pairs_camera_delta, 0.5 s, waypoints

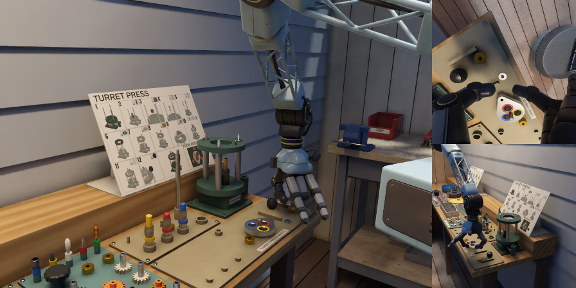R 214 180 1104, 0 98 20, 37 19 -91, 31, tips 0 -28 158, 30 124 157, 0 26 160, -30 122 159. Camera 488, 2 -97 -24

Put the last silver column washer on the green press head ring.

position x=+1 y=+48 z=+13 rotation rx=+0.1 ry=-0.2 rz=-0.1 grip=+1 thumb thumb_x=+0 thumb_y=+0 thumb_z=+0 index index_x=+0 index_y=-1 index_z=+1 middle middle_x=+0 middle_y=+0 middle_z=+0 ring ring_x=+0 ring_y=+3 ring_z=-3
